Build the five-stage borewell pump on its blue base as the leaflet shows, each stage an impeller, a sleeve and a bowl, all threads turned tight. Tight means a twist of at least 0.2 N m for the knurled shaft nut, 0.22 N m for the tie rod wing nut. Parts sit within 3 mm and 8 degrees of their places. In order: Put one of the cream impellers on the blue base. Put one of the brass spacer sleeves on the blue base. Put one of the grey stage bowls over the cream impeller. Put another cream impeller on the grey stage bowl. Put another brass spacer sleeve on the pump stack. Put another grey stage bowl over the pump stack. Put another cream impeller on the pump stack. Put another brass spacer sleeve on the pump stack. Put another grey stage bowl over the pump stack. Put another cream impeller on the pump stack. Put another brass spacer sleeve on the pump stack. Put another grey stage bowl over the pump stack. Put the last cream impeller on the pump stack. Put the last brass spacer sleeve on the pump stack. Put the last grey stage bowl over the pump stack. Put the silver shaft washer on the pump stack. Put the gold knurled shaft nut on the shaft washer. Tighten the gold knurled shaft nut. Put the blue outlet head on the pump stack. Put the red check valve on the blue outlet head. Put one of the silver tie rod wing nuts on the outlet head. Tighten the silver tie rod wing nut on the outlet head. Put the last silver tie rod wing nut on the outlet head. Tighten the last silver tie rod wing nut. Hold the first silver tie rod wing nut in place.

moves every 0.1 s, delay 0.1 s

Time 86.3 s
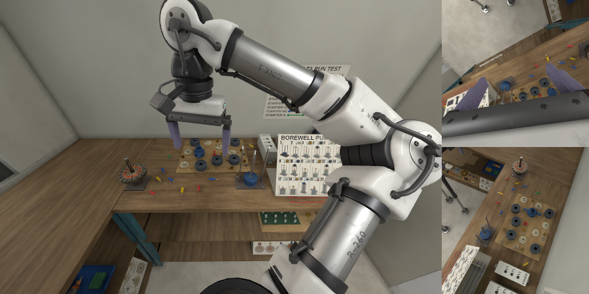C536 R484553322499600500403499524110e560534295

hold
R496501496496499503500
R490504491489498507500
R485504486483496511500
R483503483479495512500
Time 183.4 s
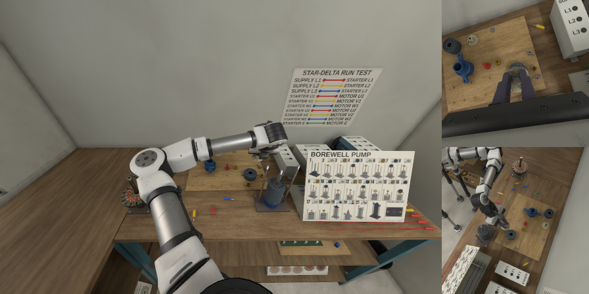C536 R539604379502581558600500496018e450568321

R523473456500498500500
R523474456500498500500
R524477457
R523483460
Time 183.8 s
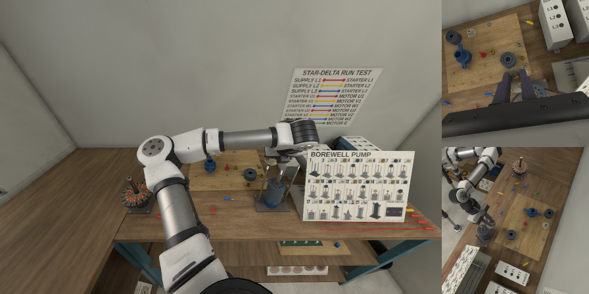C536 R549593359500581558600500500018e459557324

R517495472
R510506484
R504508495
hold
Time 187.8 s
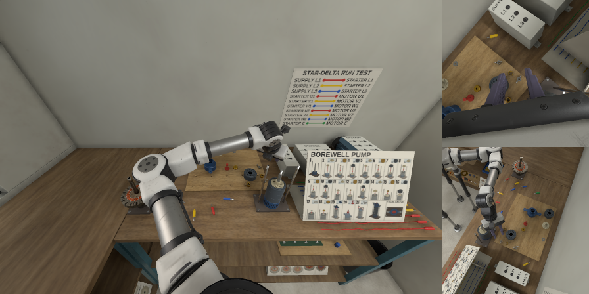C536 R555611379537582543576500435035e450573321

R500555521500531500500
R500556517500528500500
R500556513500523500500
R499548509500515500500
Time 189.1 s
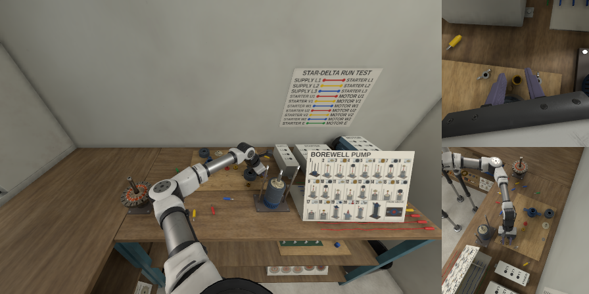C536 R555647389554582519534500406035e452599321

hold
R500502500
hold
R500500500501500500473
hold
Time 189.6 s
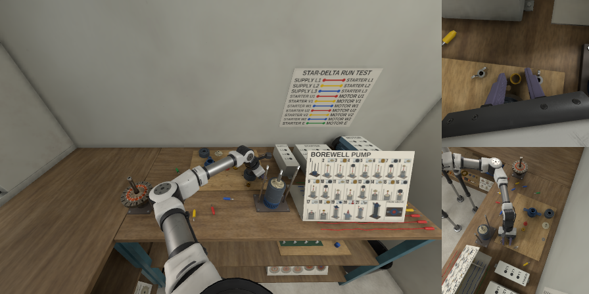C536 R555650389554582520534500406035e452601320

hold
hold
hold
hold
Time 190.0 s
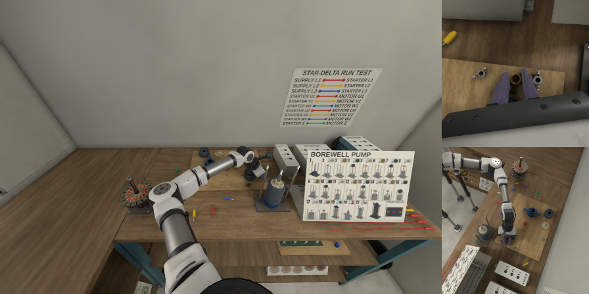C536 R555650389554582520534501406019e452601320

hold
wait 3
R500488499
R500473497500499500500
R500457493500494500500e494480501
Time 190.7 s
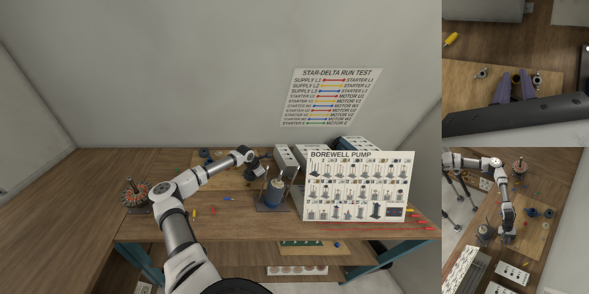C536 R554646388554582521535501406018e451598320

R501448489499488500500
R501444486500478500500
R501443484500470500500
R500445481500465499500
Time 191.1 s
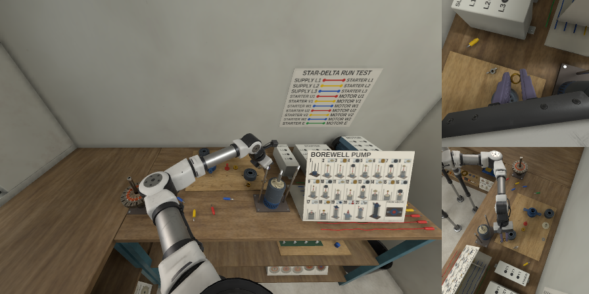C536 R555627384548582531554501416018e449589320

R500446479500464499500
R499448475500464499500
R499448472500464500500
R500452467500464500500
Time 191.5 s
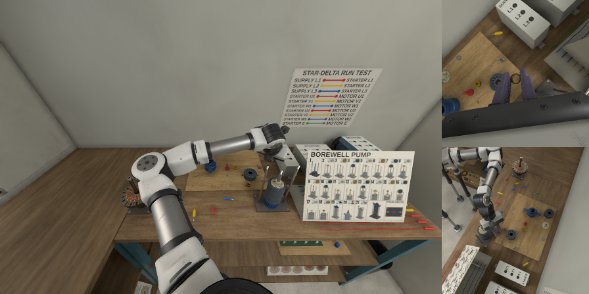C536 R554605375528581551587500451018e450572321

R500457462500465500500
R501471456500471500500
R502485454499478500500
R502504463499488500500
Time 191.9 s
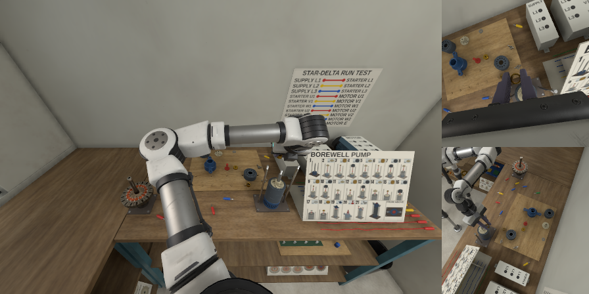C536 R554590357503581558600500496018e462552324

R502516477499495500500
R501516490
hold
hold
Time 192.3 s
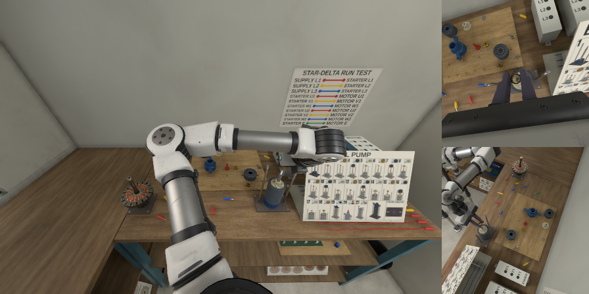C536 R554594351500582558600500500018e464552324

hold
R500507500
R500514500499500500500
R500522500e500513504
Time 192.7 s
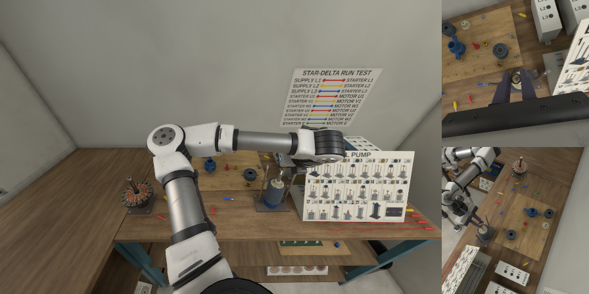C536 R554597351500582557600500500018e464553325

R500525500e500514504
R500530500e500515504
R500531500e500515504
R500527500
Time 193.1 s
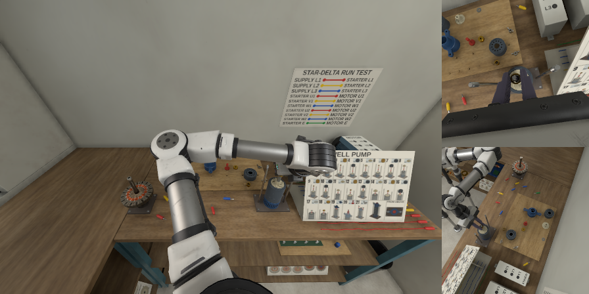C536 R554606351500582557600500500019e464557326

R500518499500500500512
R500509499500500500500
hold
hold
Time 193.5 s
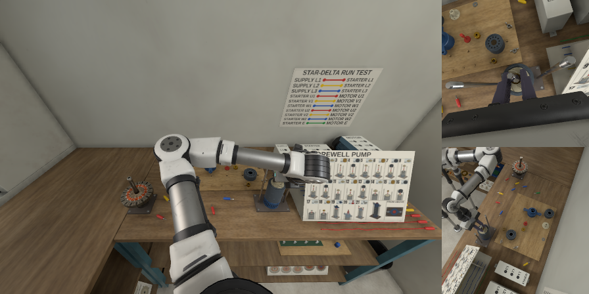C536 R554613351500582557600500500018e464561327

hold
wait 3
R500495490
R500489479500501500500
R501476473500504500500
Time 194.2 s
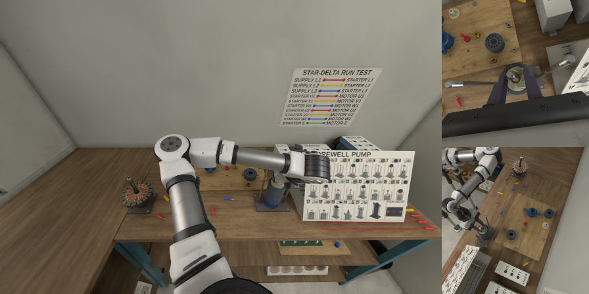C536 R554612350500582557600500500031e464560327

R500465478500508500500
R498458498500512500500
R495459521500514500509
R492469540499516500500
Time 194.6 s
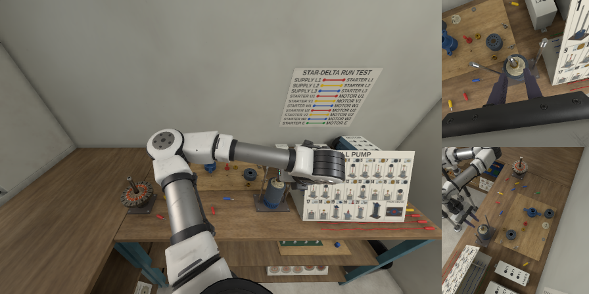C536 R554600342506582557600500490031e461555324

R489482549499517500540
R487499553500518500500
R485513551501518500534
R484527545501518500500
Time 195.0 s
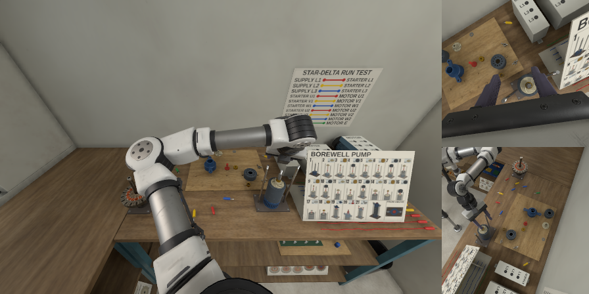C536 R551591360519582553595500468066e451560320

R484536539501517500500
R485544533500517500500
R486549527500517500500
R486552522500518500500
